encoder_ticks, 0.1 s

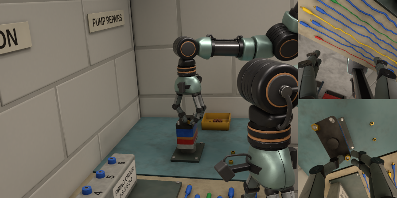R joints 14 23 83 23 -97 -139, 487 -389 142, 0 0 -100, -72 70 0, 16, tips 0 -17 145, 12 16 146, -12 16 146. L joints 24 0 77 0 -101 90, 545 237 162, 0 0 -100, 0 -100 0, 126, tips 0 75 145, 12 -74 147, -12 -74 147. Torso joints 897. Base. Camera 789 687 521, -15 -95 -26, -98 18 -8
2204,2308,2989,2305,945,472,16,0,-17,145,12,16,146,-12,16,146,2320,2047,2928,2046,896,3072,126,0,75,145,12,-74,147,-12,-74,147,897,0,0,2048

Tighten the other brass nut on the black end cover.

2204,2308,2989,2305,944,473,12,0,-14,145,12,13,146,-12,13,146,2320,2047,2928,2046,896,3072,126,0,75,145,12,-74,147,-12,-74,147,897,0,0,2048
